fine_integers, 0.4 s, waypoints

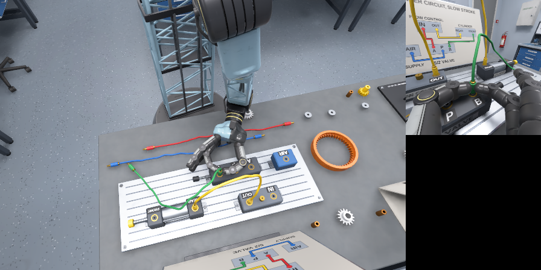R 665 -128 73, 76 -62 -19, -63 -78 0, 4, tips 0 -15 158, 30 95 176, 0 12 161, -30 95 176. Base. Camera 906 -273 781, -48 18 -86, 37 93 -2
66476,-12819,7294,20229,-7116,16650,368,0,-1536,15849,3034,9504,17639,0,1162,16084,-3034,9470,17626,0,0,0

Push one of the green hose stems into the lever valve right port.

66166,-12500,6362,20337,-7122,16557,0,0,316,14542,3034,9532,17605,0,-1822,13752,-3034,9503,17630,-1,0,-1
